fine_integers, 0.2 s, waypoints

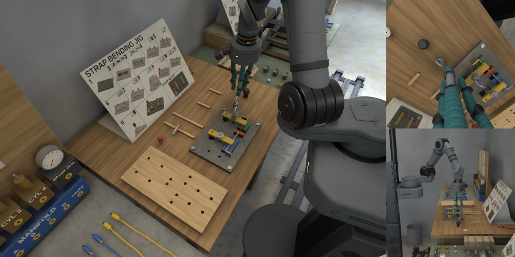R 408 -225 117, -1 1 -100, -96 28 1, 30. Base. Camera 298 487 741, 25 -58 -77, -93 -37 -2
40778,-22517,11693,-18877,25079,192,3012,0,0,0

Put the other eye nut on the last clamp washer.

41025,-24940,10493,-21467,22844,91,3015,2,1,-1
